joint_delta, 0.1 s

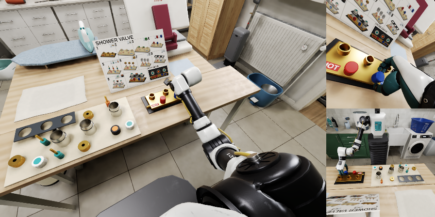R joints 22 24 95 13 -78 17, 540 -400 61, 0 -1 -100, 96 -28 0, 39, tips 15 19 124, 24 73 125, 6 74 125, -10 41 66, -21 39 59. Torso joints 335. Base. Camera 81 -42 630, 54 -32 -78, -48 -88 2

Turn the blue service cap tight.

R512586471767526223499t500499500i500500500m500501500r500500500l500500500 B500500500
